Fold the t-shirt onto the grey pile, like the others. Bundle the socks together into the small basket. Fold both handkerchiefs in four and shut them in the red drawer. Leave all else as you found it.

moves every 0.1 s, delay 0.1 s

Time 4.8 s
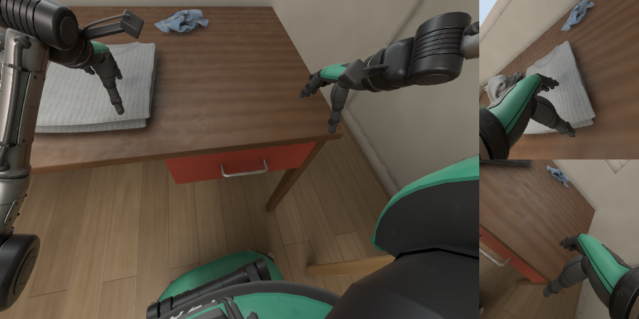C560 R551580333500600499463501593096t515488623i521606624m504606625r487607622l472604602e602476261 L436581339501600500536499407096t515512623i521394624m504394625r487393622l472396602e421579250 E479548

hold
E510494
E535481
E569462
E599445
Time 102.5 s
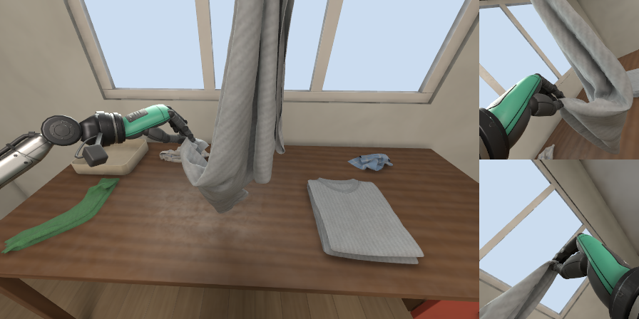C536 R513451347515555582493418557000t517537625i521552626m505550626r488547621l472549609e571501286 L468560352551577539439564453000t514452623i523444627m503455624r487453622l472451609e382563257 E503533

hold
hold
hold
hold
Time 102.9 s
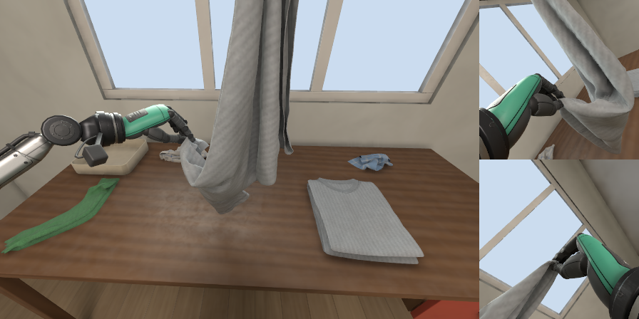C536 R513450347515555582493418557000t517537625i521552626m505550626r488547621l472549609e571501286 L468560352551577539439564453000t514452623i523444627m503455624r487453622l472451609e382563257 E503533

hold
E500498
E500482
E500455
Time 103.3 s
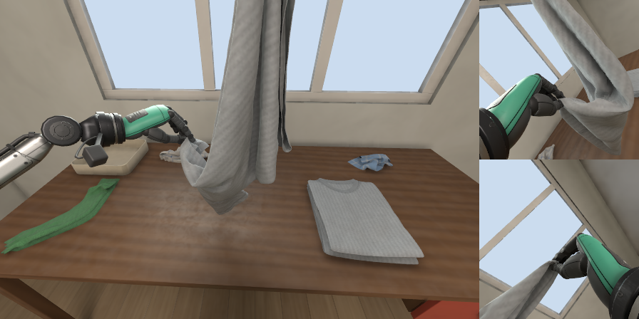C536 R513451347515555582493418557000t517537625i521552626m505550626r488547621l472549609e571501286 L468560352551577539439564453000t514452623i523444627m503455624r487453622l472451609e382563257 E503533

E500429
E500422
R500499499 E500438
hold
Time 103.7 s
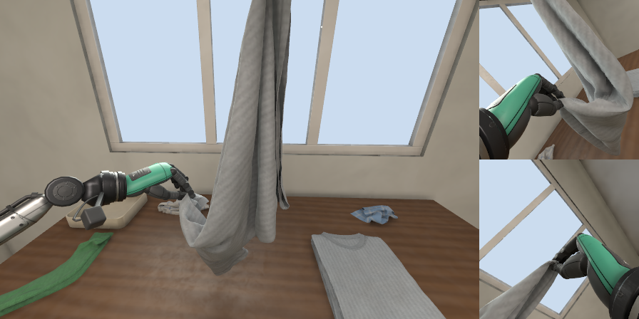C520 R513457346516555582493418557000t517537625i521552626m505550626r488547621l472549609e571507284 L468567351551577539439564453000t514452623i523444627m503455624r487453622l472451609e382570257 E503517

hold
R500499500
hold
hold
hold
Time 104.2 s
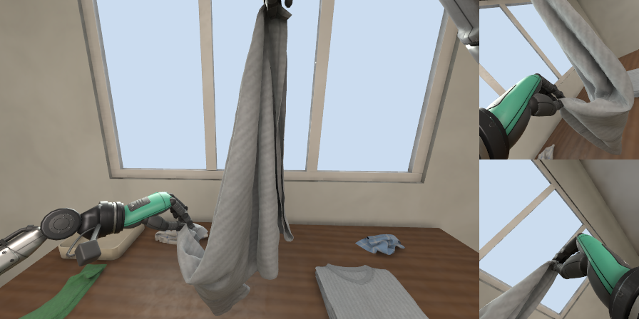C516 R513459346516555582493418557000t517537625i521552626m505550626r488547621l472549609e571509284 L468569351551577539439564453000t514452623i523444627m503455624r487453622l472451609e382572257 E503512

hold
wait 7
Lt507466479i496526488m502509495r500499500l500499500
Lt504485492i498510495m500495500r499487502l496489503
Lt502518501i499483500m499474502r497469503l497476503
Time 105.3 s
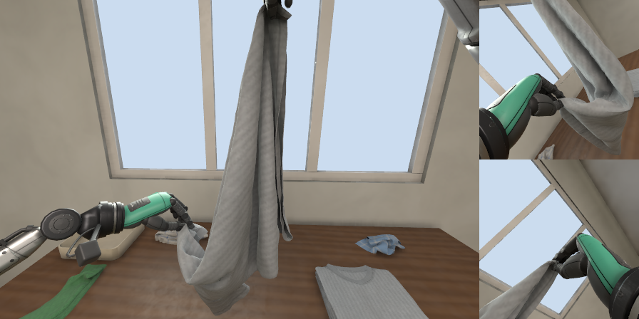C516 R513459346516555582493418557000t517537625i521552626m505550626r488547621l472549609e571509284 L468569351551577539439564453000t514452623i523444627m503455624r487452622l472450609e382572257 E503512

Lt501536502i499469499m499462502r498463501l500470501
Lt502541503i498473498m499468502r501476498l502476498
Lt500529500m502484499r503489497
Lt500512499i499497499m502494499r502497498l502491498
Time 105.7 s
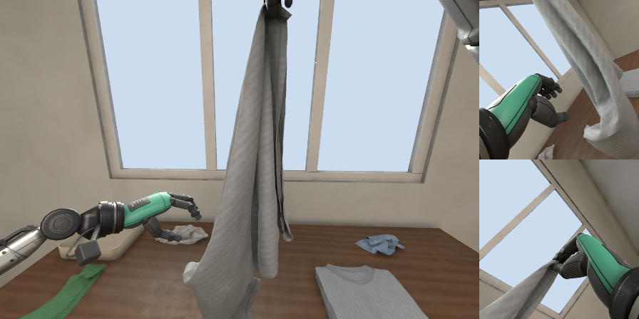C516 R513459346516555582493418557000t517537625i521552626m505550626r488547621l472549609e571509284 L468569351551577539439564453054t516486625i521415626m502419626r486416623l471418611e382572257 E503512

Lt499503499l502495499
Lr500499500
hold
hold
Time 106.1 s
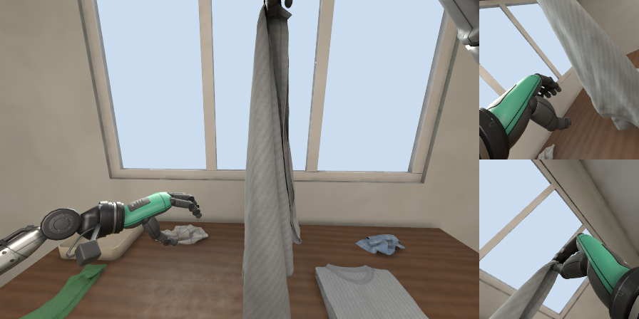C516 R513459346516555582493418557000t517537625i521552626m505550626r488547621l472549609e571509284 L468569351551577539439564453062t515492624i521414625m504415625r487414622l473412609e382572257 E503512

hold
hold
hold
hold
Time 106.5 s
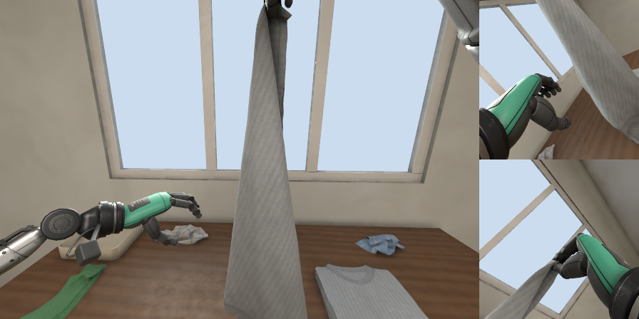C516 R513459346516555582493418557000t517537625i521552626m505550626r488547621l472549609e571509284 L468569351551577539439564453062t515492624i521414625m504415625r487414622l473412609e382572257 E503512

hold
hold
hold
hold
